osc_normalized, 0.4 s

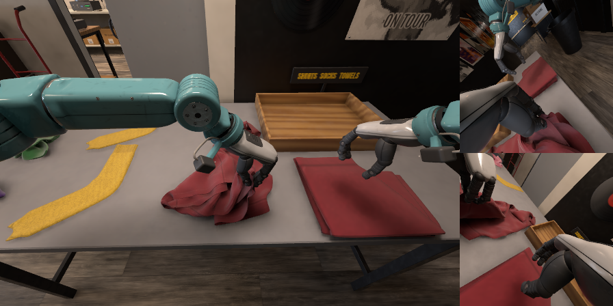R 473 -288 980, 0 0 -100, 94 33 0, 46, tips 15 16 125, 21 77 126, 4 77 125. L 446 -56 951, 0 0 -100, -17 99 0, 0, tips 15 -34 124, 21 -48 125, 4 -48 126. Base. Head 0 43. Camera 189 0 1277, 73 0 -68, 0 -100 0

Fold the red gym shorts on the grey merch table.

[-0.009, 0.058, -0.009, 0.000, 0.000, 0.069, 0.14, 0.004, 0.032, -0.003, 0.000, -0.018, -0.003, -0.001, -0.011, -0.002, 0.001, 0.050, 0.042, 0.000, 0.000, 0.035, 1.00, 0.000, 0.000, 0.000, 0.000, 0.000, 0.000, 0.000, 0.000, 0.000, 0.000, 0.000, 0.000, 0.000, 0.000]
